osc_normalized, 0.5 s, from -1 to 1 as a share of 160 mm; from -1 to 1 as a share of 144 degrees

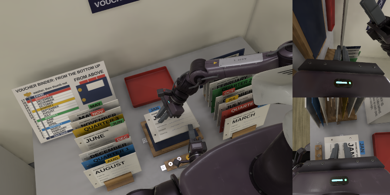R 487 50 159, -1 57 -82, 100 0 0, 16. L 422 -64 103, 97 -23 0, 0 0 100, 4. Base. Camera 6 198 1034, 56 -12 -82, -33 -94 -9

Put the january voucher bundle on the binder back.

[-0.001, -0.004, -0.004, 0.000, 0.000, 0.000, 0.70, -0.001, 0.010, -0.069, -0.057, 0.000, -0.001, 1.00, 0.000, 0.000, 0.000]
